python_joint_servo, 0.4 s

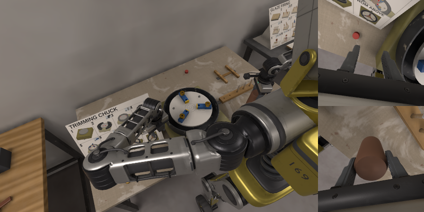R joints 82 67 -119 127 -117 64 7, 293 -262 135, 0 0 -100, 87 -49 0, 58. L joints 80 75 -105 122 -106 71 63, 332 308 174, 0 0 -100, 21 -98 0, 46. Torso joints 472. Base. Camera -45 386 895, 57 -16 -80, -42 -90 -12
right.servo_j([1.431, 1.178, -2.077, 2.225, -2.034, 1.116, 0.113])
right.gripper.move(0.058)
left.servo_j([1.396, 1.301, -1.838, 2.129, -1.857, 1.232, 1.094])
left.gripper.move(0.046)
torso.move(0.472)
base.move(0.000, 0.000, 0.000)

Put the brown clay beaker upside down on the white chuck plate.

right.servo_j([1.602, 1.116, -1.970, 2.326, -1.819, 1.293, 0.189])
right.gripper.move(0.053)
left.servo_j([1.267, 1.409, -1.912, 2.067, -1.962, 1.043, 1.041])
